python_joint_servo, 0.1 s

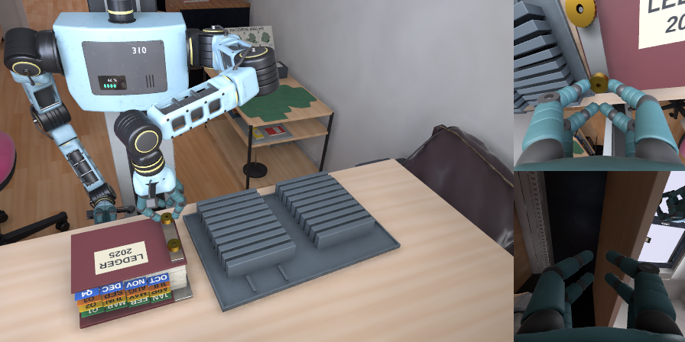R joints -34 8 -30 70 20 67 -30, 267 -111 622, 98 15 13, -15 12 98, 16, tips 19 -16 131, 19 17 131, -19 16 131, -19 -16 131. L joints 99 17 -104 84 -77 91 -31, 464 63 864, -13 15 -98, -10 -99 -14, 21, tips 19 18 131, 19 -20 132, -19 -8 128, -19 8 128. Torso joints 601. Base. Camera 1111 73 1438, -77 23 -59, 25 97 6
right.servo_j([-0.600, 0.143, -0.522, 1.225, 0.356, 1.169, -0.523])
right.gripper.move(0.016)
right.move_thumb(0.019, -0.016, 0.131)
right.move_index(0.019, 0.017, 0.131)
right.move_middle(-0.019, 0.016, 0.131)
right.move_ring(-0.019, -0.016, 0.131)
left.servo_j([1.733, 0.296, -1.806, 1.460, -1.342, 1.595, -0.534])
left.gripper.move(0.021)
left.move_thumb(0.019, 0.018, 0.131)
left.move_index(0.019, -0.020, 0.132)
left.move_middle(-0.019, -0.008, 0.128)
left.move_ring(-0.019, 0.008, 0.128)
torso.move(0.601)
base.move(0.000, 0.000, 0.000)

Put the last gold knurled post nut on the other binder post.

right.gripper.move(0.017)
right.move_index(0.019, 0.016, 0.131)
left.servo_j([1.745, 0.333, -1.808, 1.570, -1.463, 1.584, -1.099])
left.gripper.move(0.006)
left.move_thumb(0.019, 0.011, 0.129)
left.move_index(0.019, -0.006, 0.127)
left.move_ring(-0.019, 0.007, 0.128)
